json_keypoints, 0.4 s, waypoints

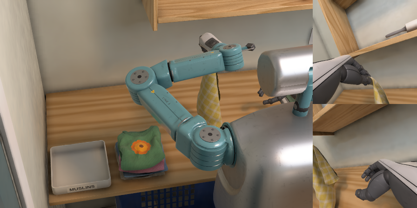R 504 -134 140, 7 86 -51, 100 -4 7, 36, tips 15 21 124, 21 72 125, 4 72 125. L 525 97 364, 57 -18 -80, -76 -48 -44, 0, tips 16 -44 125, 22 -54 127, 5 -44 124. Base. Camera -742 553 1234, 75 -16 -64, -20 -98 1
{"right": {"points": [495.4, -237.6, 200.8, 476.0, -133.3, 138.2, 531.8, -135.7, 141.9], "thumb": [15.2, 21.2, 124.3], "index": [21.3, 71.9, 125.5], "middle": [4.0, 72.4, 125.4]}, "left": {"points": [455.7, 118.1, 460.1, 517.1, 92.2, 359.8, 532.3, 101.7, 368.6], "thumb": [15.7, -43.6, 125.4], "index": [21.6, -54.3, 126.8], "middle": [4.8, -44.0, 123.8]}, "base": [0.0, 0.0, 0.000]}

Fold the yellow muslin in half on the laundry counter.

{"right": {"points": [501.8, -233.1, 193.6, 485.5, -125.9, 135.0, 541.5, -130.4, 138.2], "thumb": [15.0, 21.0, 124.2], "index": [21.3, 72.4, 125.5], "middle": [4.1, 73.0, 125.2]}, "left": {"points": [466.7, 112.4, 452.5, 533.4, 93.6, 354.0, 546.5, 106.0, 362.6], "thumb": [19.4, -80.7, 106.0], "index": [18.6, -26.5, 113.3], "middle": [5.2, -35.1, 118.2]}}
